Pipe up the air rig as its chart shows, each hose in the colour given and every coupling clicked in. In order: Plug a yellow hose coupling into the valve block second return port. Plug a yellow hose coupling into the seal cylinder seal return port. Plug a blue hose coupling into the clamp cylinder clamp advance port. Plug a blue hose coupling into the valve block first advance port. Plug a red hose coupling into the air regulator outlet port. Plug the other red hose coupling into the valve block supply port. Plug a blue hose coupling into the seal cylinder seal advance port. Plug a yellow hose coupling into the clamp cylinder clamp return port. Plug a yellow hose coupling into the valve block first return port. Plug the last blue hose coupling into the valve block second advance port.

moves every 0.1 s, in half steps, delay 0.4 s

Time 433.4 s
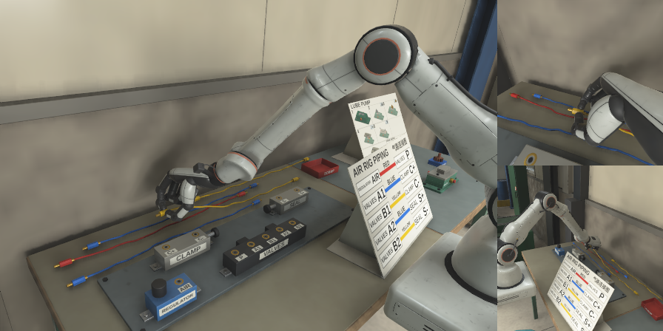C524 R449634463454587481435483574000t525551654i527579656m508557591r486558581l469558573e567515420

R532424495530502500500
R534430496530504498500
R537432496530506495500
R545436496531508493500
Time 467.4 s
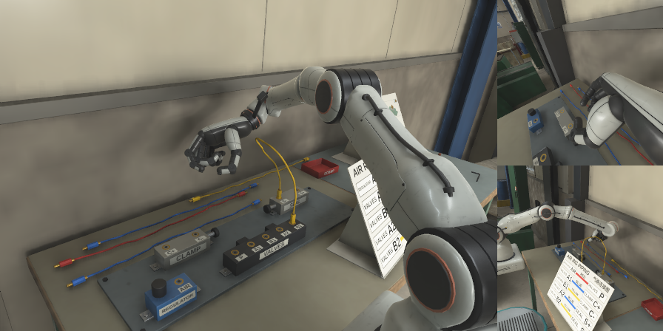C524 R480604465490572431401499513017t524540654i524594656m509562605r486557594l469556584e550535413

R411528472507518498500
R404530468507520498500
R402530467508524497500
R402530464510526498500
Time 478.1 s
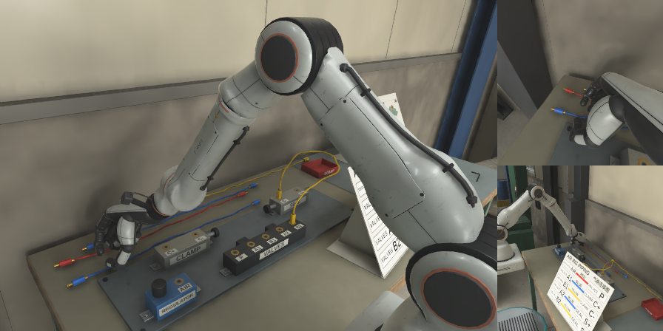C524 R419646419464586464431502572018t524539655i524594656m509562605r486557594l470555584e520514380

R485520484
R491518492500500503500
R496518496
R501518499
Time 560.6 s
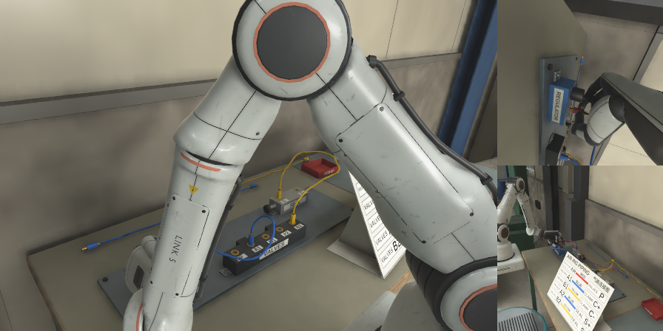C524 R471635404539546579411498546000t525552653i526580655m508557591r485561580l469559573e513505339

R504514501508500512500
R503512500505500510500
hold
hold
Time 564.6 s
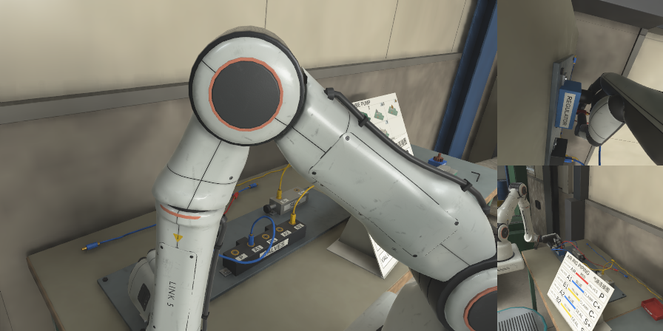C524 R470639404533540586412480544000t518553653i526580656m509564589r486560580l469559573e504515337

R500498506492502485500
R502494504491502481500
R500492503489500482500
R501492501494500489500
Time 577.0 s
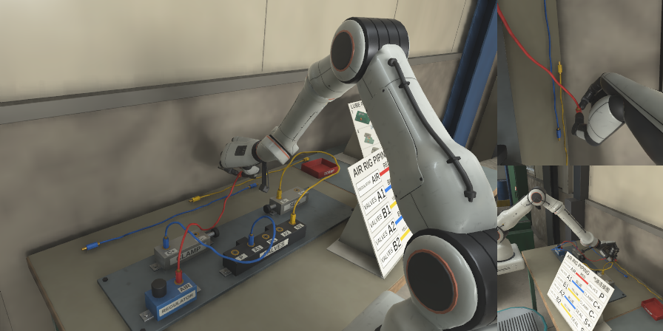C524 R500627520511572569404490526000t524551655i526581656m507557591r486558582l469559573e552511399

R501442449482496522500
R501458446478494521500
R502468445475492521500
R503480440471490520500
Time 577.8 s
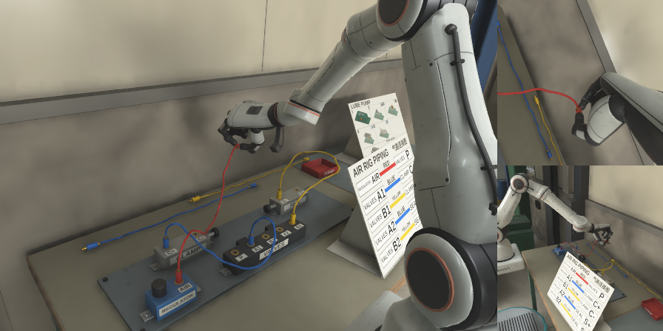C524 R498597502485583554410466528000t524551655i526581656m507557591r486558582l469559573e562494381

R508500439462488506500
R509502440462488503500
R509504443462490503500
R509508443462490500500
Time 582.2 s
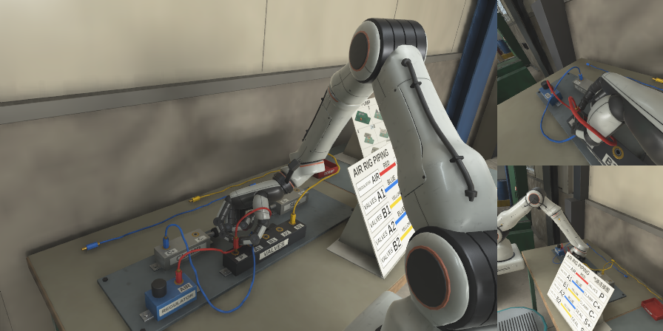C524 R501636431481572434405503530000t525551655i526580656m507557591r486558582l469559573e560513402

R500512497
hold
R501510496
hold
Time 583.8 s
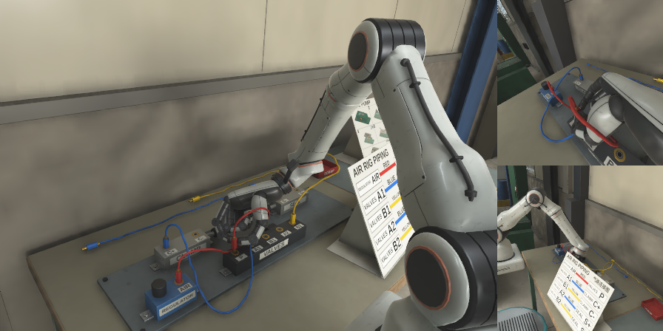C524 R499636430482572433405503530000t526552655i526580656m507557591r486558582l469559573e559513403

hold
R501508496
hold
R501506496
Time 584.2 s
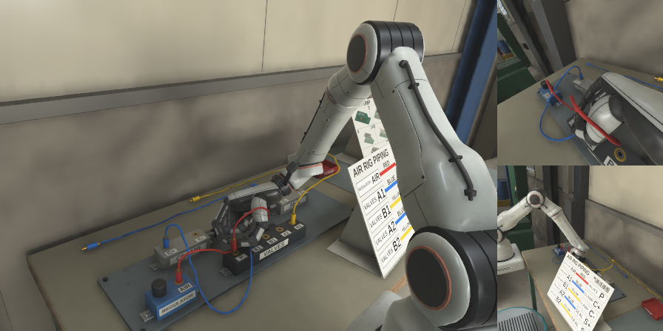C524 R499637430481572433405503530000t526551655i526580656m507557591r486558582l469559573e559514403

R501498496
R501490496
R506488497
R510490498
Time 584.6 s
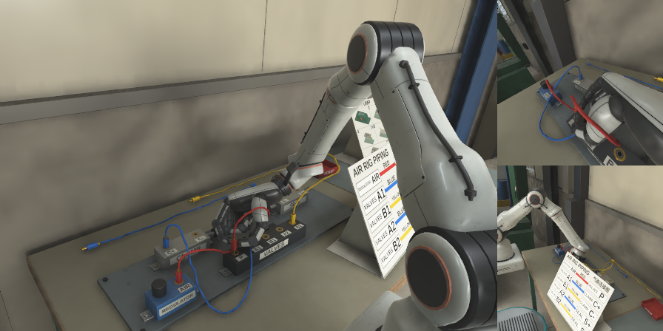C524 R499637431481572434405503530000t526551654i526580656m507557591r486558582l469559573e559514403

hold
R503500500
R501506499
R501510499
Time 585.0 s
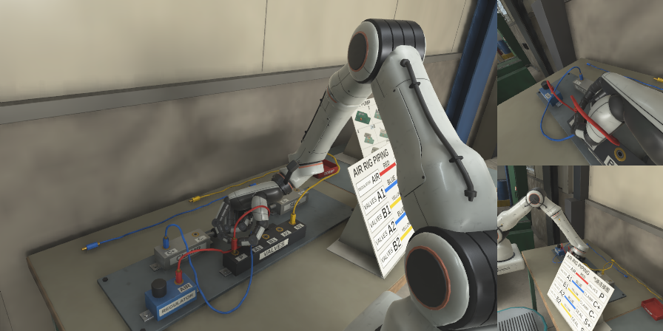C524 R500636430481572434405503530000t526552655i526580656m507557591r486558582l469559573e559513402

R501512499
R500510497
hold
R501508496
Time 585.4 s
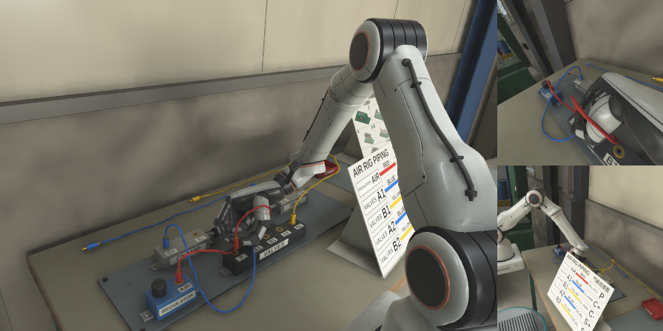C524 R501636430481572433405503530000t526552655i526580656m507557591r486558582l469559573e560513403

hold
hold
hold
R500496494
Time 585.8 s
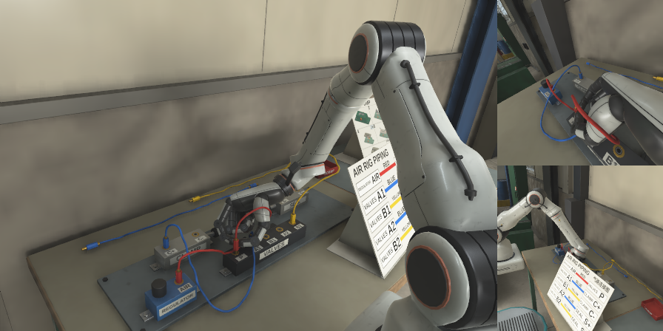C524 R501637431481572433405503530000t526552654i526580656m507557591r486558582l469559573e560514403

R500488494
R497488500
R496492507
hold
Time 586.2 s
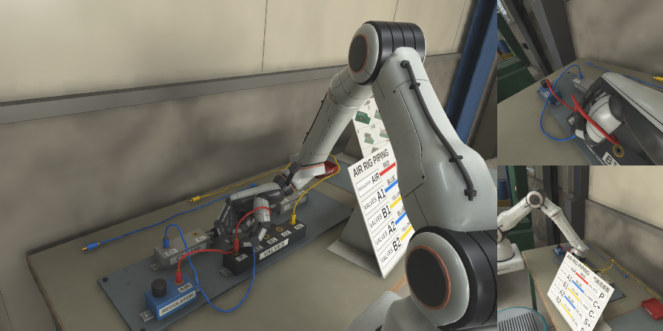C524 R501638431481572434405503530000t526552654i526580656m507557591r486558582l469559573e560514403

hold
R501504499
R501510499
R500512500
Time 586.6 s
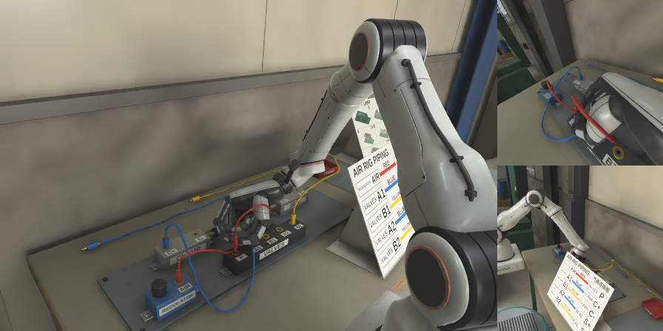C524 R500636431481572434405503530000t526552655i526580656m507557591r486558582l469559573e560513403

R500508500
R500506497
hold
hold
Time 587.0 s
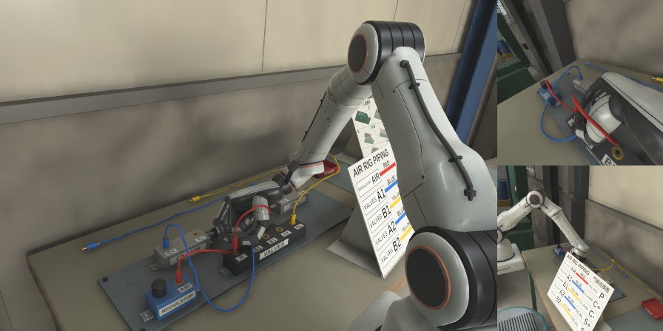C524 R500637431481572433405503530000t526552655i526580656m507557591r486558582l469559573e559514403

R500496497
R501488496
R506486497
R510490498
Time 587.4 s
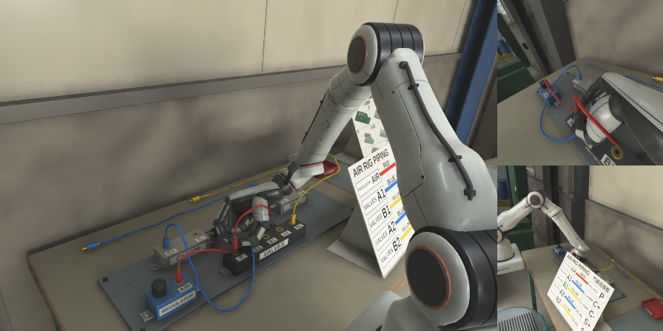C524 R500638432481572434405503530000t526552654i526580656m507557591r486558582l469559573e559515404

hold
R504500498
R501506499
R501510499
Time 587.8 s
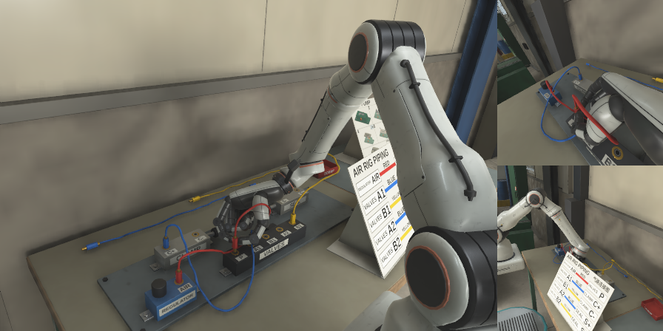C524 R500636431481572434405503530000t526552655i526580656m507557591r486558582l469559573e560513403

R501512499
R501510499
hold
hold
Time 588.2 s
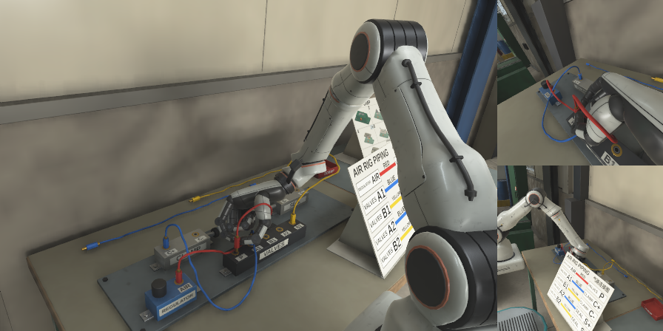C524 R501636431481572434405503530000t526552655i526580656m507557591r486558582l469559573e560513403

hold
R500500497
R501494496
R500492497
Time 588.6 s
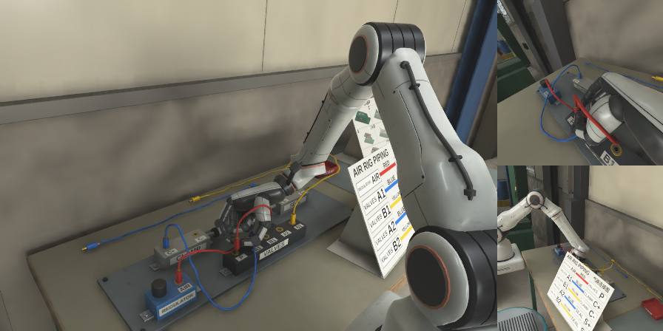C524 R501638432481572433405503530000t526552654i526580656m507557591r486558582l469559573e560514404

R501494499
hold
hold
R499498499507500501500
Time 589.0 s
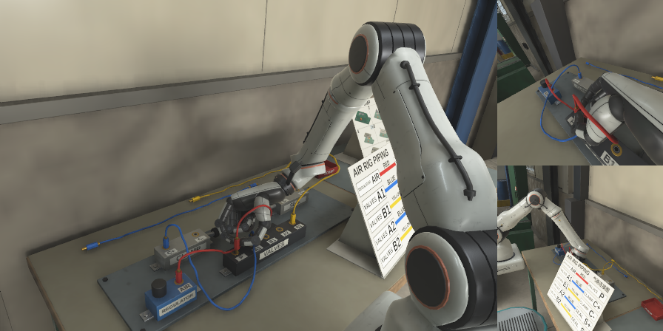C524 R501637431481572433405503530000t526552655i526580656m507557591r486558582l469559573e560514403

R497498500511500502500
R497498500511500502500
R497502500507500501500
R497504500504500501500
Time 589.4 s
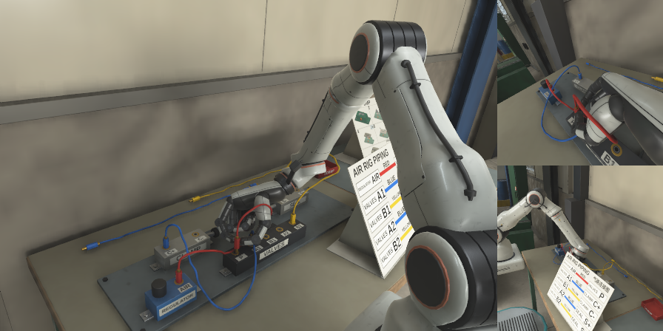C524 R501637431481573434405503530000t526552655i526580656m507557591r486558582l469559573e560514403

R499506499
R501508499
R501508499
hold
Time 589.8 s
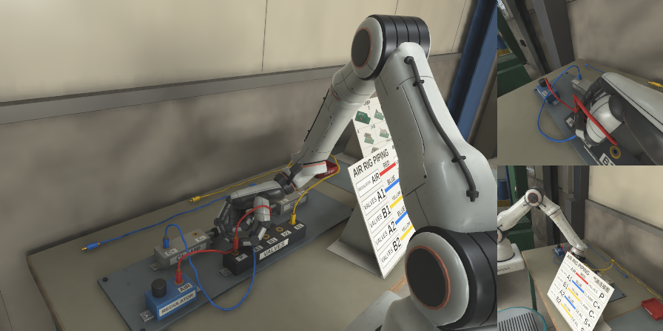C524 R500637432480577439405499530000t526552655i526580656m507557591r486558582l469559573e560512401

R500506497
hold
hold
R500508497
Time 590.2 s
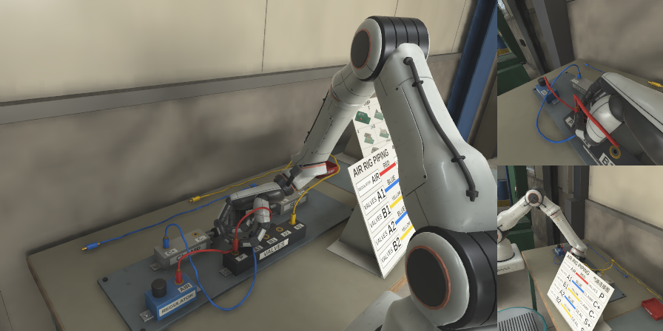C524 R500638432480577440405499530000t526552655i526580656m507557591r486558582l469559573e560512402

R500510497
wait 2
R500502497t498497500i500501499m501505514r500499510l501497508
R500500497t498493500i499509500
R500498497t498492500i499511501m501505510
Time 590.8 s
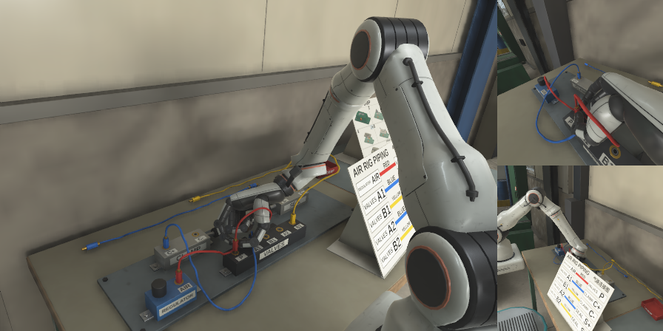C524 R500639432480577440405499530000t526552654i526580656m507557591r486558582l469559573e560513402

R501498496t498492500i499508501m500501503r499500503l500500502
R500498489t498496500i499501500m500500501r499500503l500500503
R497496483499500499500i500498500m500500501
R497496486t499500501
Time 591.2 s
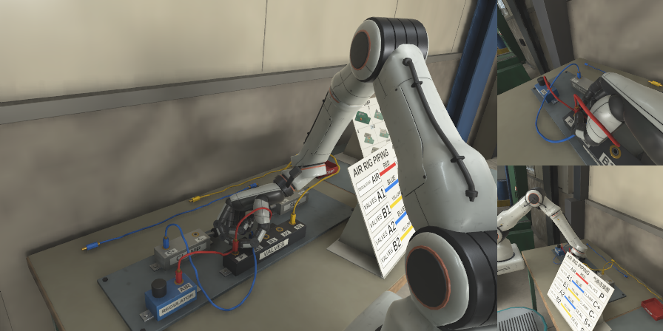C524 R500639432480577440405499530000t525550654i526582655m508560602r486557590l470556580e560512402

Rt500501501i500498500l501500501
Rt500502501
Rt500502500
Rt500503500i500497500
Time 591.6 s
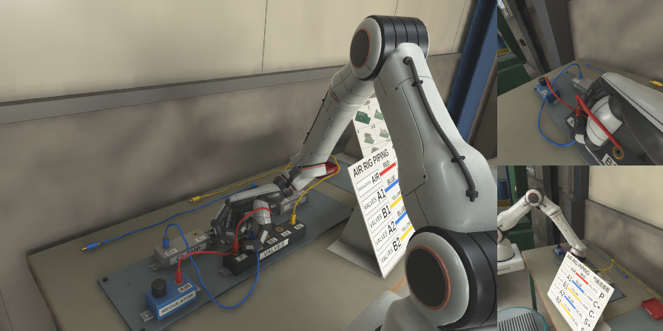C524 R500639430481577439405500530012t523542654i525589656m509561605r486557594l469555584e559511401

R501498499t501505499i501495500
Ri501495500
R501498501t501504500i501495500
Rt500503500i500495500
Rt500503500i500495500
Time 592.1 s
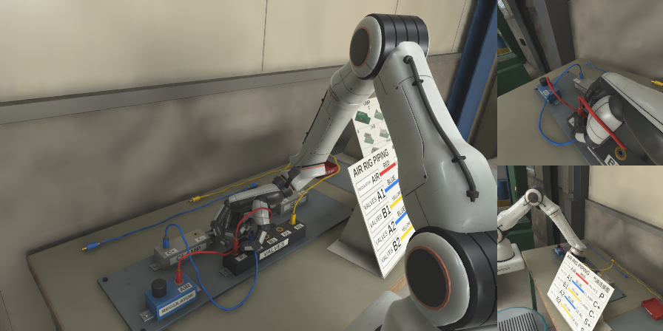C524 R500639430481577439405500530008t524545655i525587657m509562605r485557594l470555584e559511401

Rt500504497i500495497m500500499r500500499
Rt502513493i503486492m500500496r500500496l500501497
Rt503522489i505479487m500500495l501500496
Rt503523488i505477486m500500495r500500496l501501496
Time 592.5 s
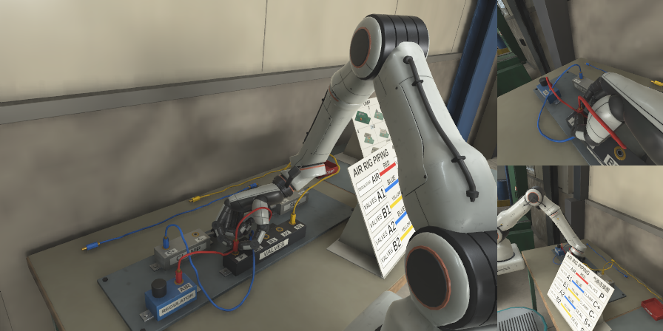C524 R500639430481577439405500530002t525549655i526582658m509562605r485557594l470555584e559511401

R501498499503498500500m500500495r500500496l501501496
R501502496508498500500m500500496r500500496
R503508494514500499500m500500496r500501496l500501497
R503514494511500502500m500500496r500501496l500501497
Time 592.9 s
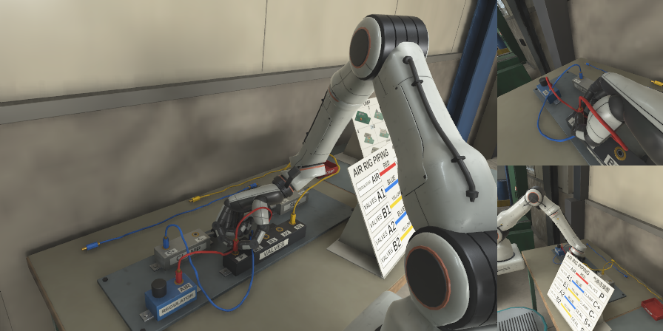C524 R500639430481577439405500530000t525550654i526580657m509562601r486557591l470556581e559511401

R501518493506500505500m500500496r500501496l500501497
R501518493507500507500m500500496r500501496l500501497
R504518493510500507500
R505518494499500510500t500523489i505478488m500502498r500502497l500501498
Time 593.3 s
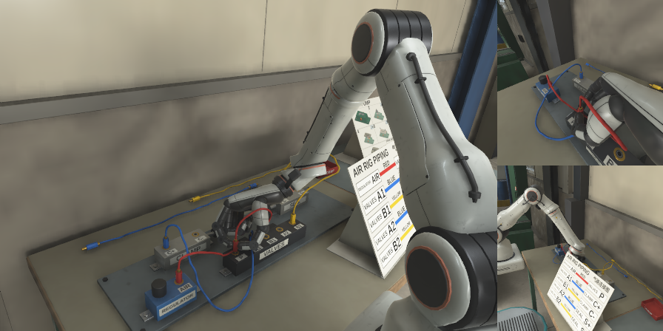C524 R500639430481581444405498530000t526550654i526580657m509562595r486557586l470558577e559510399

R504522498485500508500
R501522499483500495500
R498518496488500486500m500501499r499502499
R500516492501500490500
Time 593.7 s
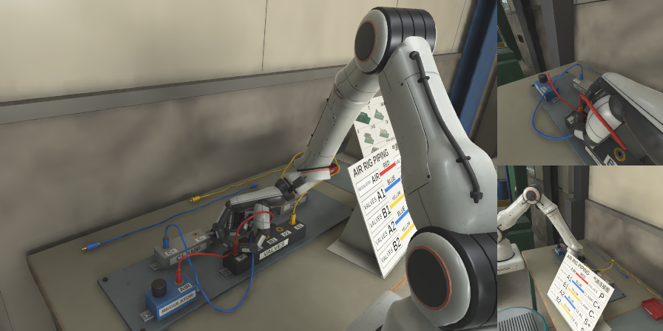C524 R500640430476583449405490529000t528550654i526580655m509562591r486558582l469559573e560509399

R501516490508500497500
hold
hold
hold
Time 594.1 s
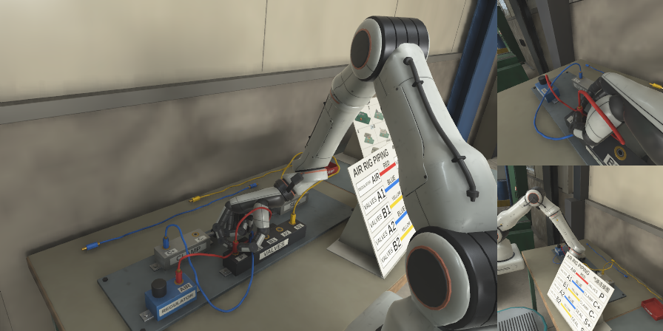C524 R500641430479579443405496530000t530550653i526580656m509564589r486560580l469559572e560512402

R503508494
R503500494498500496500
R501494496497500494500
R501490496497500494500
R503494497
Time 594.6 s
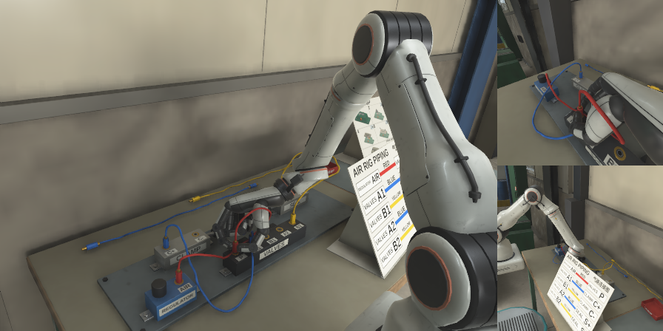C524 R500641430479581446405495530000t530550653i526580656m509564589r485561580l469559572e560510400

Rt500523488i505476486
hold
hold
R501494499
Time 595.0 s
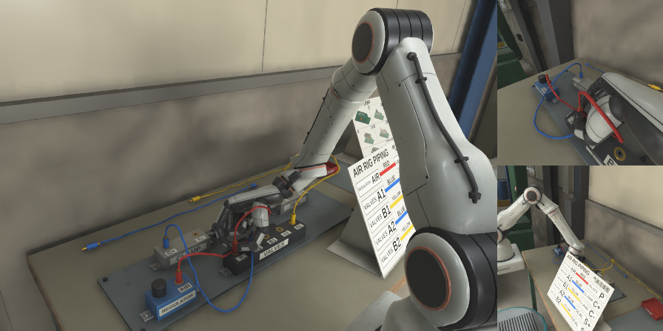C524 R500640430481581445405498530000t528551654i526581657m509564589r485561580l469559572e559509399

R501490499
R501488499
R501488501
R500494503
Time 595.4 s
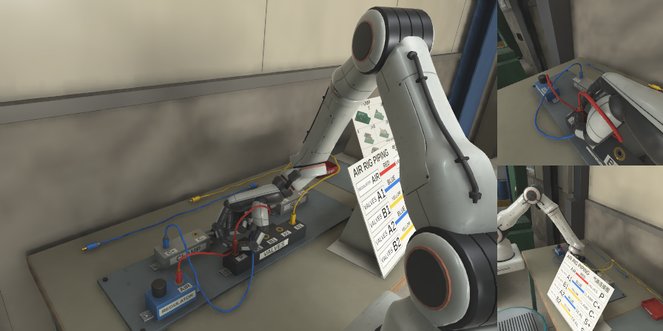C524 R500639430481581445405498530000t527551654i526581657m509564589r485561580l469559572e559509399

R497498503
R493498505
R492498509
R492498509
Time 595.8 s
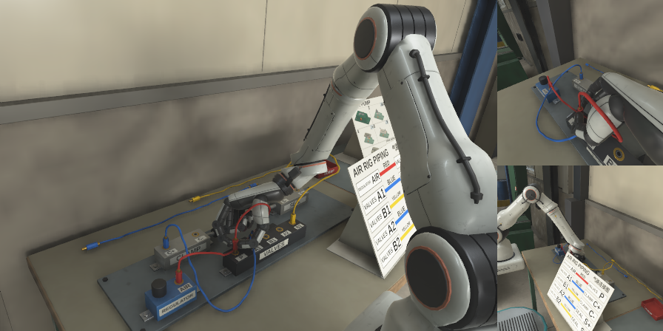C524 R500637430481581445405499530000t526551654i526581658m509564589r485561580l469559572e560508398

R493498507
R495498506
R499498501
R504498496
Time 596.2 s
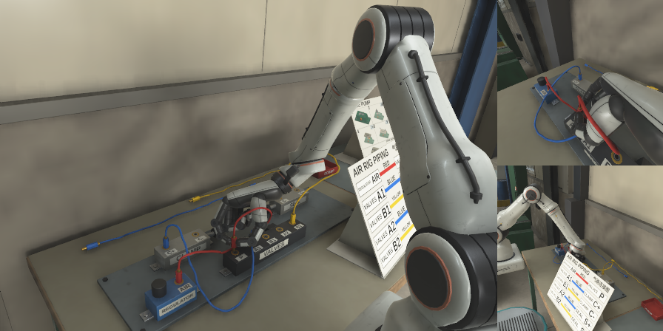C524 R499637431481581445405499530000t526551654i526581658m509564589r485561580l469559572e559508398

R510498490
R512498487
R514498485
hold
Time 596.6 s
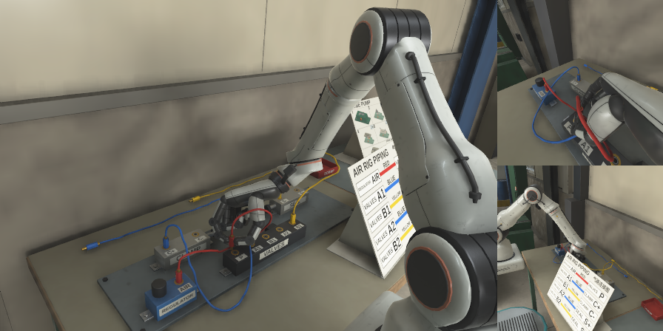C524 R497637432481581445405499530000t526551654i526581658m509564589r485561580l469559572e558509399

hold
R501498499
hold
hold
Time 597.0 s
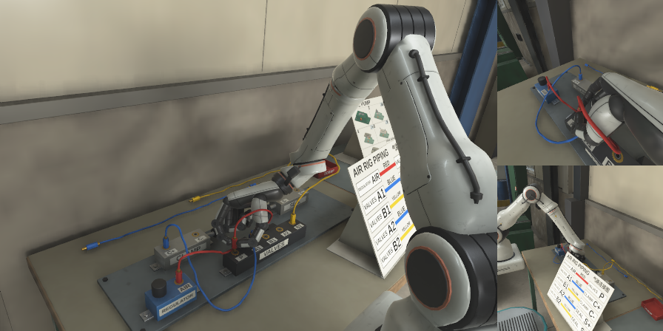C524 R500637430481581445405498530000t526551654i526581658m509564589r485561580l469559572e560508398

hold
R490498505
R478498509
R469500510
R468502508
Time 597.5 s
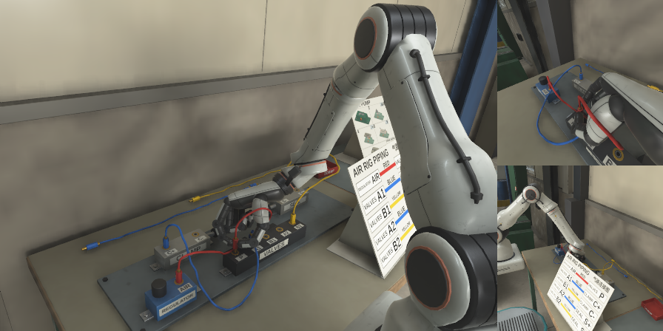C524 R500637430481581445405499530000t526551654i526581658m509564589r485561580l469559572e560508398

R466504510
R471506508
R480504504
R497500500500500500500
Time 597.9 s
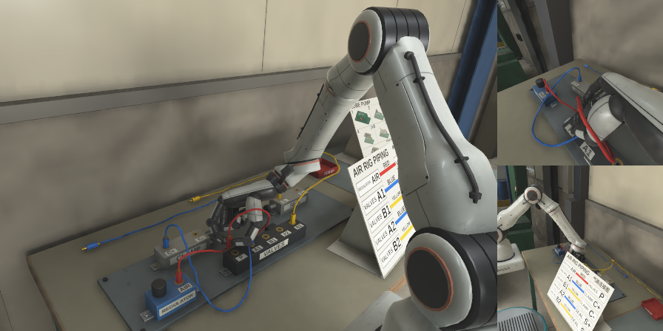C524 R494638432481581445405499530000t526551654i526581658m509564589r485561580l469559572e557509399

R515494495
R528490490
R535490489
R535496489
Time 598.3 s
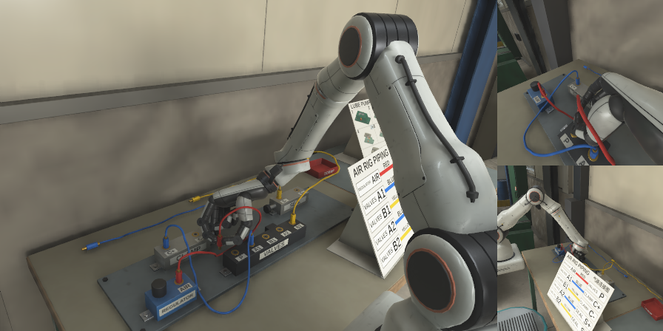C524 R490639434482581445405499530000t526551654i526581658m509564589r485561580l469559572e554511399

R532498486
R526498486
R517498488
R507498495
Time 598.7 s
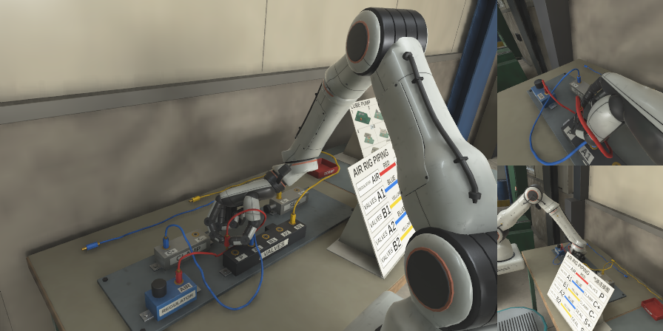C524 R495637432481581445405499530000t526551654i526581658m509564589r485561580l469559572e557509398

hold
hold
R501504499
R501510499
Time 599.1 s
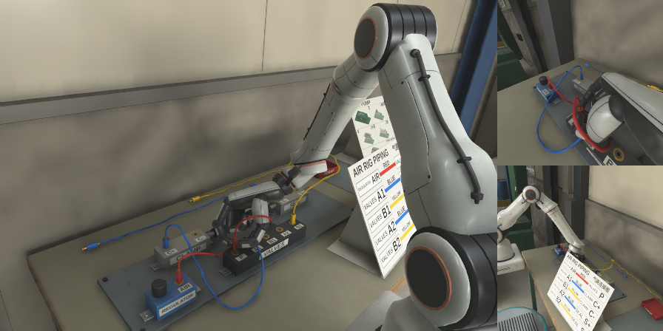C524 R500637430481581445405499530000t526551654i526581658m509564589r485561580l469559572e560507397

R501512499
R501514499
hold
R501506499
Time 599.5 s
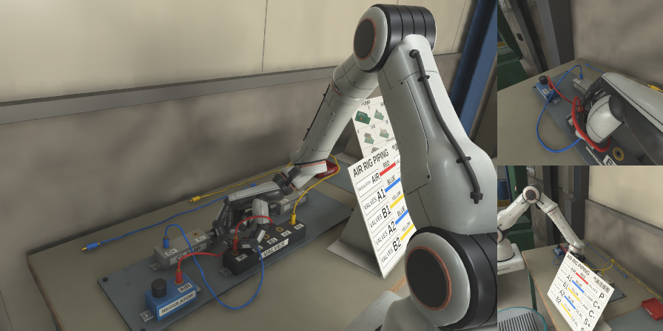C524 R500638430482581444405499530000t526551654i526581658m509564589r485561580l469559572e560508398

hold
hold
R503510500497500503500
R503514500497500506500
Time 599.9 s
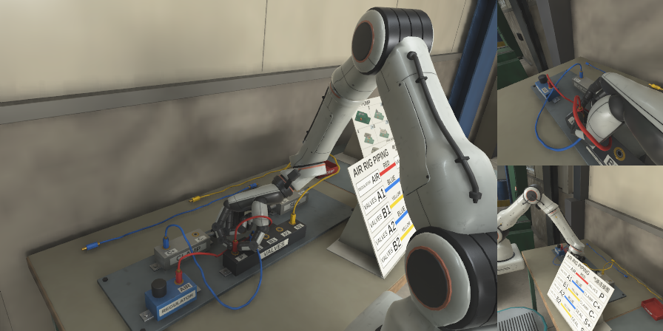C524 R500639430482581444405499530000t526551654i526581658m509564589r485561580l469559572e559509399

R501518499499500507500
R501520496500500506500
R501520493507500507500
R503516491510500510500
R504516496499500510500
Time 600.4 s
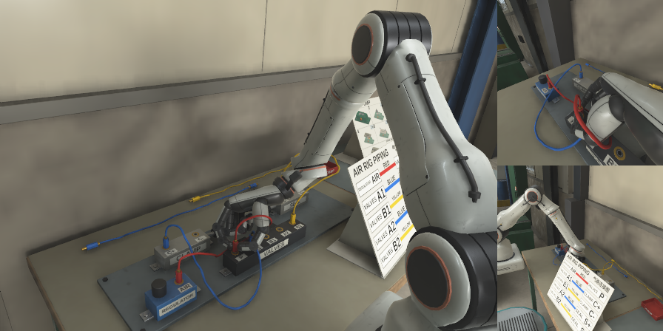C524 R500640430480580444405497530000t527551654i526581657m509564589r485561580l469559572e559510400

R503518500483500509500
R501518501481500496500
R500516500490502488500
R500514497501502490500
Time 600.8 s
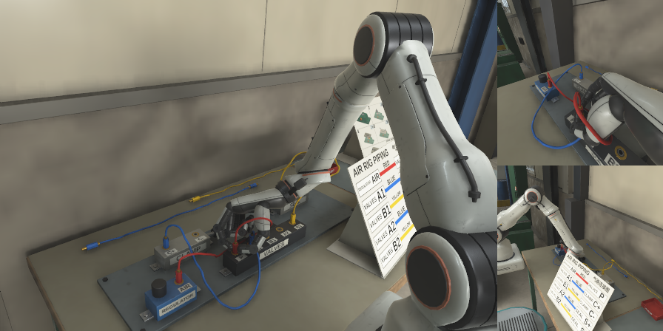C524 R500641430475582448405490529000t528551654i526581657m509564589r485561580l469559572e560511401

R503514494508500500500
R503514494507500501500
hold
hold
